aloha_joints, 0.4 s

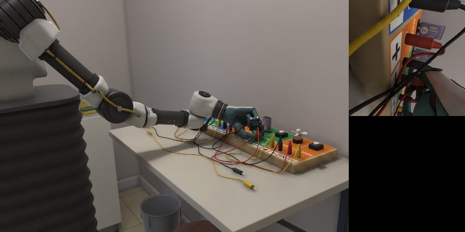R joints 35 1 43 -73 -47 19, 632 -372 905, 1 -88 -48, 100 -1 4, 0, tips 16 36 105, 19 56 108, 6 45 63, -10 44 55, -22 42 51. Torso joints 412. Base. Camera -55 -1060 1261, 46 84 -28, 87 -50 -5
[0.604, 0.012, 0.747, -1.274, -0.820, 0.328, 0.00, 0.016, 0.036, 0.105, 0.019, 0.056, 0.108, 0.006, 0.045, 0.063, -0.010, 0.044, 0.055, -0.022, 0.042, 0.051, 0.412, 0.000, 0.000, 0.000]

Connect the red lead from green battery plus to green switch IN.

[0.607, 0.013, 0.741, -1.269, -0.819, 0.323, 0.00, 0.021, 0.053, 0.095, 0.023, 0.038, 0.095, 0.006, 0.045, 0.063, -0.010, 0.044, 0.055, -0.022, 0.042, 0.051, 0.412, 0.000, 0.000, 0.000]
